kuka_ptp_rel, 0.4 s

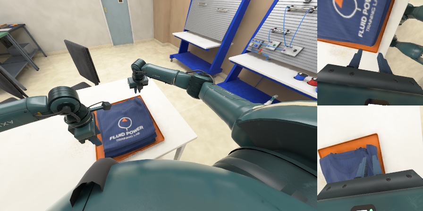R joints 72 20 -72 59 -119 72 37, 661 -145 142, 34 7 -94, 1 -100 -8, 15. L joints 89 35 -96 114 -94 84 -10, 392 102 179, 1 0 -100, -100 -1 -1, 44. Torso joints 402. Base. Camera 102 -35 581, 62 -30 -72, -43 -90 0

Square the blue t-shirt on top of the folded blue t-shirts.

R: PTP_REL {A1 -0.36, A2 -0.33, A3 -0.59, A4 0.47, A5 -1.08, A6 -0.54, A7 1.06}
R: GRIP(17.9)
